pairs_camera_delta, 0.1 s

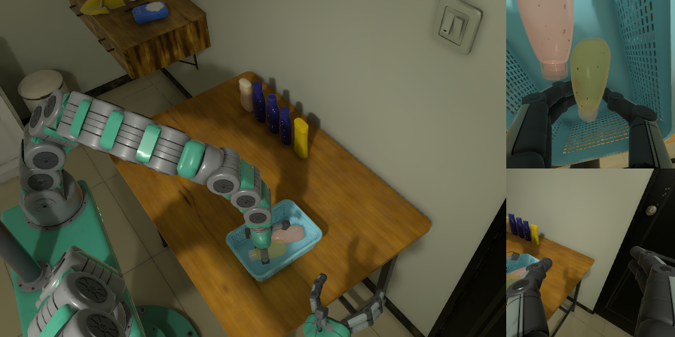R 204 255 965, 54 -60 60, 81 16 -57, 116, tips 0 -67 146, 12 66 147, -12 66 147. L 28 247 1335, 7 66 75, 18 73 -66, 29, tips 0 23 146, 12 -24 147, -12 -23 146. Camera 1194, -7 -65 -75

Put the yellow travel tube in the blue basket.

R: position x=-9 y=-4 z=+20 rotation rx=-2.1 ry=-1.8 rz=+3.1 grip=-16 thumb thumb_x=+0 thumb_y=+8 thumb_z=-1 index index_x=+0 index_y=-10 index_z=-1 middle middle_x=+0 middle_y=-10 middle_z=-1 | L: position x=+0 y=-2 z=-2 grip=+3 thumb thumb_x=+0 thumb_y=+2 thumb_z=+0 index index_x=+0 index_y=-1 index_z=+0 middle middle_x=+0 middle_y=-2 middle_z=+0
